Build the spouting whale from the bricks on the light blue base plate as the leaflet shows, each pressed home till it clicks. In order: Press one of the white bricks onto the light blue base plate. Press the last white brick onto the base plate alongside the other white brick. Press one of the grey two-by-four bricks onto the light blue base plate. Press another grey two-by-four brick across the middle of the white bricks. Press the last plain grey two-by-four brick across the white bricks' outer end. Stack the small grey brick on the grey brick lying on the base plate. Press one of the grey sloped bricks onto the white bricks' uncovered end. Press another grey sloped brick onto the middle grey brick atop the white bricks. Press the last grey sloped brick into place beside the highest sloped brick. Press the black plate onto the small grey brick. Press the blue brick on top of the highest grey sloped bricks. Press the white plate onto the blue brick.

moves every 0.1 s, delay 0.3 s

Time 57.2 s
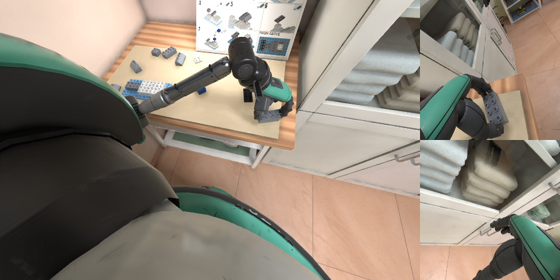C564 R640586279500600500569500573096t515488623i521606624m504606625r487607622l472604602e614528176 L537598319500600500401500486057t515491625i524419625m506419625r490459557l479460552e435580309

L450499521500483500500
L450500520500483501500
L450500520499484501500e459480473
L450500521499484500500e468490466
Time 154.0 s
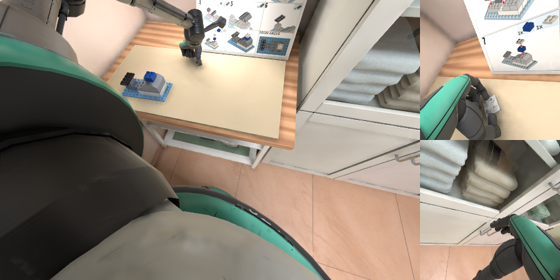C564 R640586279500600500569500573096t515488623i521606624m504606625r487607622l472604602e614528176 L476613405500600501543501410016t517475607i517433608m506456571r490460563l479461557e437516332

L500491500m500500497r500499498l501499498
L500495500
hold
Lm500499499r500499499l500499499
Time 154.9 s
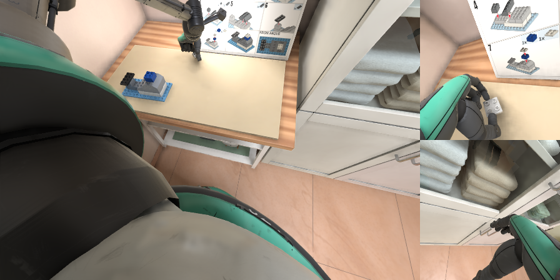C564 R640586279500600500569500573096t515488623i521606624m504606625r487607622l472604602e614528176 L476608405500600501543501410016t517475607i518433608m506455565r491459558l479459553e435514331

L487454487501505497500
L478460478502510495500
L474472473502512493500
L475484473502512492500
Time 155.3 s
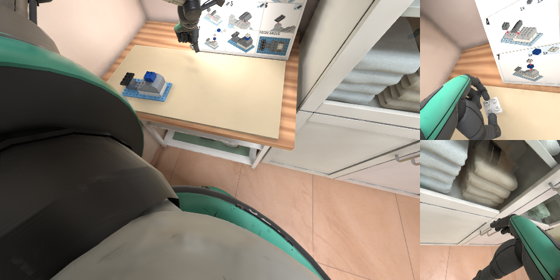C564 R640586279500600500569500573096t515488623i521606624m504606625r487607622l472604602e614528176 L475595404501600501542500409016t517475607i518433608m506455565r490458558l479459552e429509328

L479493476501511493500
L482497476501512493500e464581461
L480498474501513493500e475583455
L473499472501513492500e484573449
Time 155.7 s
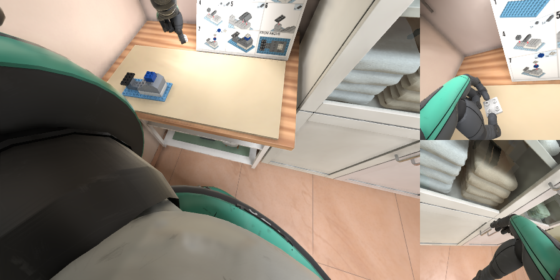C564 R640586279500600500569500573096t515488623i521606624m504606625r487607622l472604602e614528176 L466582395511599504528501404016t517475607i518433608m506455565r490458558l479459552e404516314

L467501469500514491500e491559446
L466501467500515490500e496547445
L466502467500515490500
L466503468499515491500
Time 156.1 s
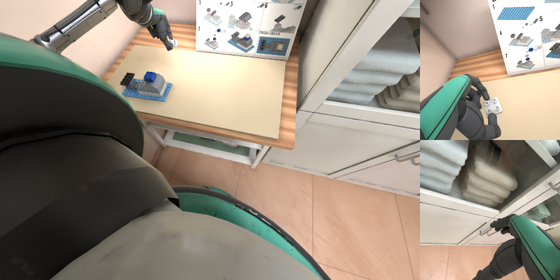C564 R640586279500600500569500573096t515488623i521606624m504606625r487607622l472604602e614528176 L457580384522598503511501401016t517475607i518433608m506455565r490458558l479459552e392548296

L469508470498515491500
L474513474498513492500
L483518483498508495500
L492518492499504497500
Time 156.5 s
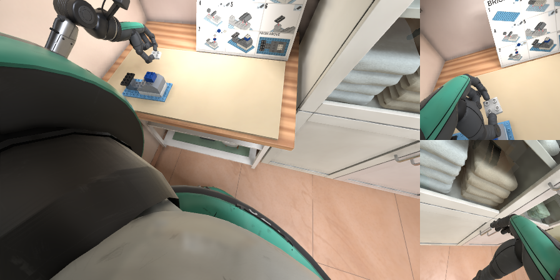C564 R640586279500600500569500573096t515488623i521606624m504606625r487607622l472604602e614528176 L444581371535594497490501401016t517475607i518433608m506455565r490458558l479459552e392565275

L497512498
hold
hold
hold
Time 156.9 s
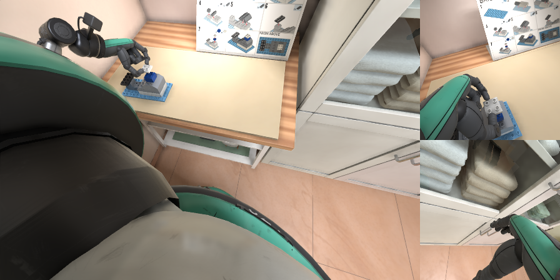C564 R640586279500600500569500573096t515488623i521606624m504606625r487607622l472604602e614528176 L436587363542590491477501403016t517475607i518433608m506455565r490458558l479459552e394570265

L500501500
L501503500500500501500
L501504500499500501500
L500504500
L500504500
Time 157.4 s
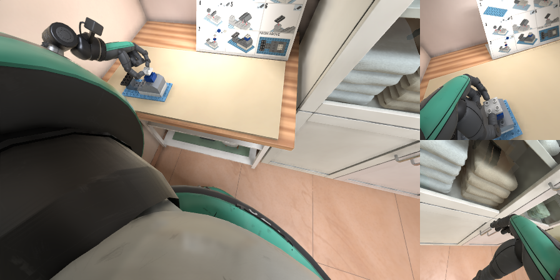C564 R640586279500600500569500573096t515488623i521606624m504606625r487607622l472604602e614528176 L436589363542590490477500403016t517475607i518433608m506455565r490458558l479459552e394571265

L500504500
hold
hold
L500503500t500496498i501506498
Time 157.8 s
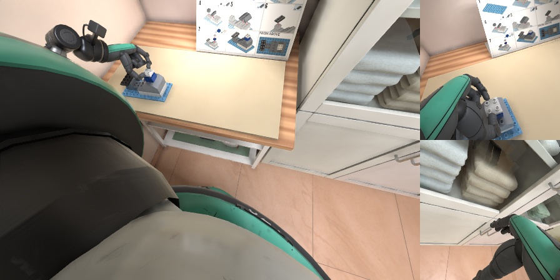C564 R640586279500600500569500573096t515488623i521606624m504606625r487607622l472604602e614528176 L436591362541591489477499403016t517475607i518433608m506455565r490458558l479459552e394571265

L500505500t500493497i501509497
L500507500t500491496i501510496m500500499r500499499l500500499
L500507500
Lm500500498r500499499l500499499
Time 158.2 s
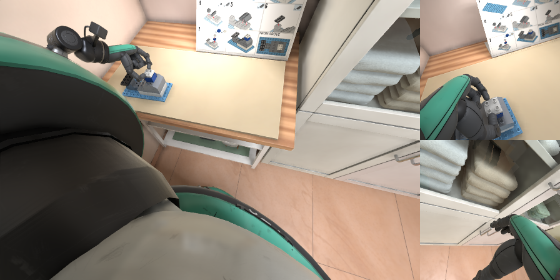C564 R640586279500600500569500573096t515488623i521606624m504606625r487607622l472604602e614528176 L436591363541591490477500403016t517475607i518433608m506455565r490458558l479459552e394571265

Lr500499499
hold
hold
L500504500t500496498i501505498
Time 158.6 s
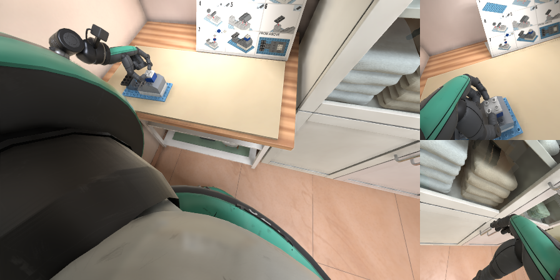C564 R640586279500600500569500573096t515488623i521606624m504606625r487607622l472604602e614528177 L436592363541591490477500403016t517475607i517433607m506455564r490457557l478459551e394571265

L500502500t500501500i500501500
Li500499500
L500501500t500502500i500498500
Lt499503500i499497500
L500498499t499504500i499497500
L500490498501500502500t499507500i499492500m500501504r500501502l501502502
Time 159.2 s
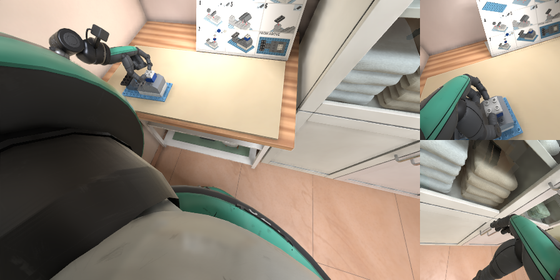C564 R640586279500600500569500573096t515488623i521606624m504606625r487607622l472604602e614528176 L436592363541591490477500403017t517476606i517433607m506455563r490457556l478458551e394571265

L500484497501500505500t499505500m500501506r500503504l500501503
L500487495503500510500m500500506r500502507l501502505
L500494492504500514500m500500506l500501504
L500498490504500516500m500500506r500500504
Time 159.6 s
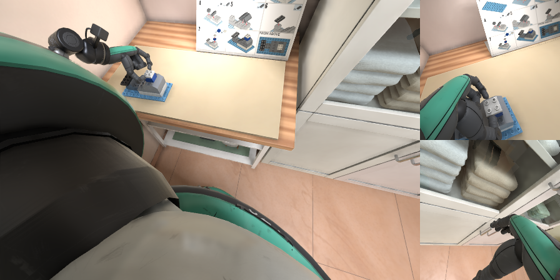C564 R640586279500600500569500573096t515488623i521606624m504606625r487607622l472604602e614528176 L436591362540591490477500403024t516480606i517428607m506456564r490457557l478458552e394571264

L500499490504500516500l500500502e493490493
L500499491504500515500r500500502e493490494
L500500492504500514500l500500502
L500505494503500511500
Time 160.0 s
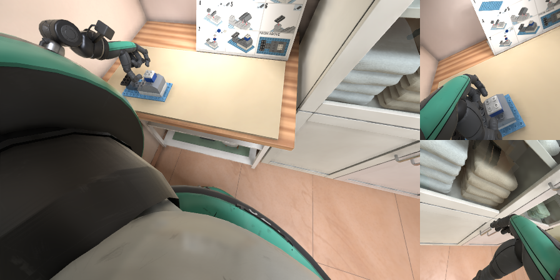C564 R640586279500600500569500573096t515488623i521606624m504606625r487607622l472604602e614528176 L435588359523597494477500403028t516483607i516423607m506456572r490459563l478460557e392568263

L500509495502500507500l501500501
L500511497501500504500r500501501
L500511499
L500511500
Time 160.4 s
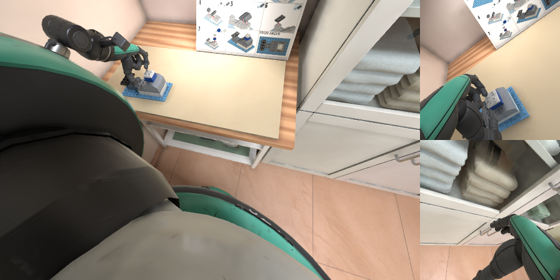C564 R640586279500600500569500573096t515488623i521606624m504606625r487607622l472604602e614528176 L435588356503600500477501403029t516483607i516423607m506456574r490459565l478460559e390564261

L500513499
L500515499i499499503
L500516499i499499504
Li499499506
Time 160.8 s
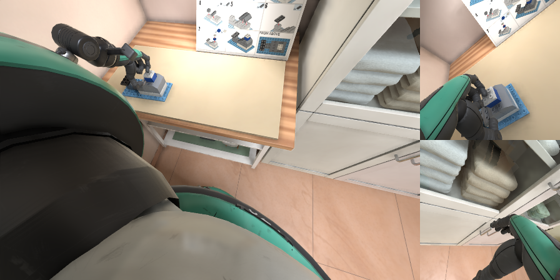C564 R640586279500600500569500573096t515488623i521606624m504606625r487607622l472604602e614528176 L434591356500600503477503403028t516483607i516424605m506456574r490460566l479460559e390565259

L499514499
L499507500i499498507
L499500499i499498507
L498490500i499497506
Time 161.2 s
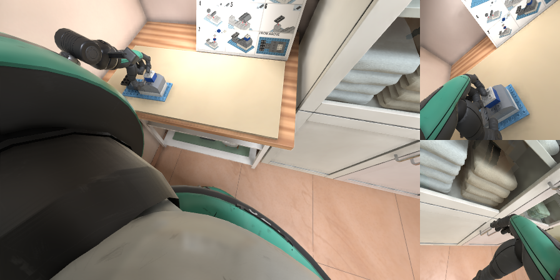C564 R640586279500600500569500573096t515488623i521606624m504606625r487607622l472604602e614528177 L435592357500600505477505403028t516483607i517424604m506456574r490460566l479460559e390566259

L498482500
L499484501i500499500
L501493499i500501497
Li500502496
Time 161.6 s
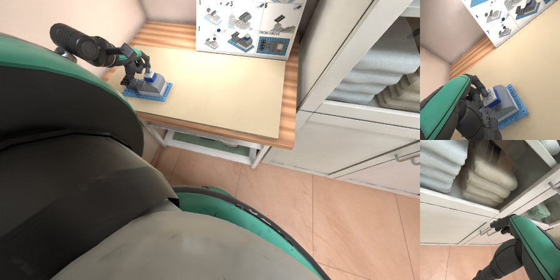C564 R640586279500600500569500573096t515488623i521606624m504606625r487607622l472604602e614528176 L435590356500600502477502403029t516483607i516423611m506456574r490460566l479460559e390565259

hold
L500498500i500500499
L499488500
L497477500e497494508
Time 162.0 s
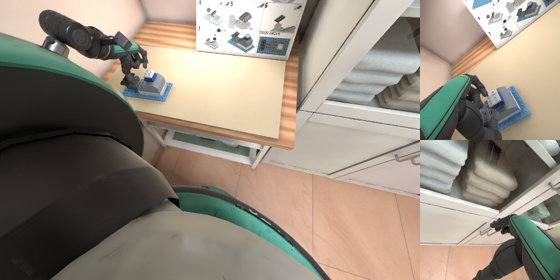C564 R640586279500600500569500573096t515488623i521606624m504606625r487607622l472604602e614528176 L435586356500600501477501403029t516483607i516423609m506456574r490460566l479460559e390564261

L485471500e497494505
L471472500
L459481500
L453491499
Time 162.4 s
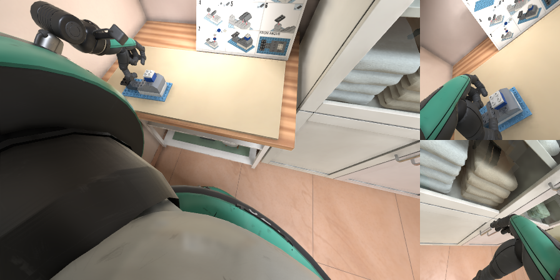C564 R640586279500600500569500573096t515488623i521606624m504606625r487607622l472604602e614528176 L434581355500600501477501403029t516483607i516423608m506456574r490460566l479460559e389563263

L454497499
L459498499
L468499500
L478499500
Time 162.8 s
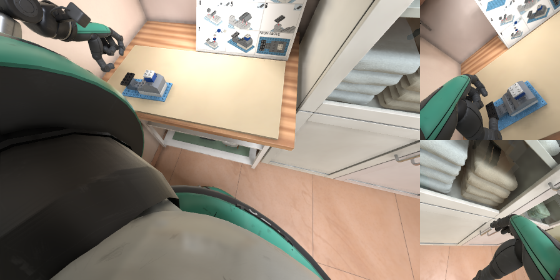C564 R640586279500600500569500573096t515488623i521606624m504606625r487607622l472604602e614528176 L419573355500600501477501403029t516483607i516423608m506456574r490460566l479460559e389564261

L489499500
hold
L499500500
hold
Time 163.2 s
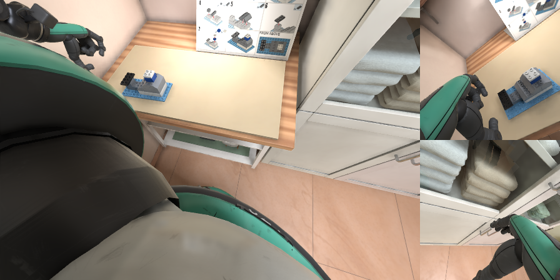C564 R640586279500600500569500573096t515488623i521606624m504606625r487607622l472604602e614528176 L405572355500600501477501403029t516483607i516423608m506456574r490460566l479460559e390564259

hold
hold
hold
hold
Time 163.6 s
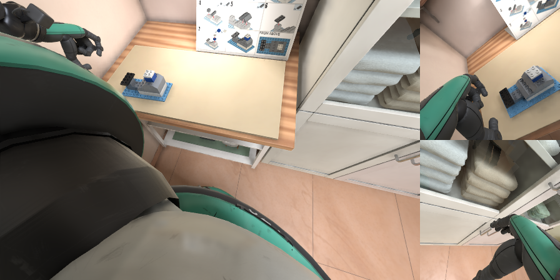C564 R640586279500600500569500573096t515488623i521606624m504606625r487607622l472604602e614528176 L404572355500600501477501403029t516483607i516423608m506456574r490460566l479460559e390564259

hold
hold
hold
hold
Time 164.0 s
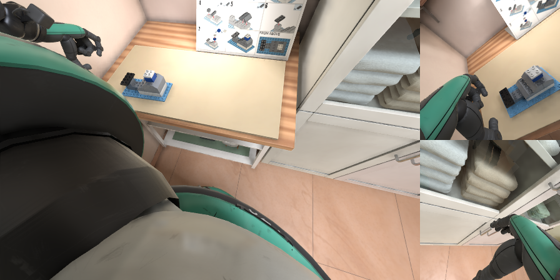C564 R640586279500600500569500573096t515488623i521606624m504606625r487607622l472604602e614528176 L404572355500600501477501403029t516483607i516423608m506456574r490460566l479460559e390564259

done
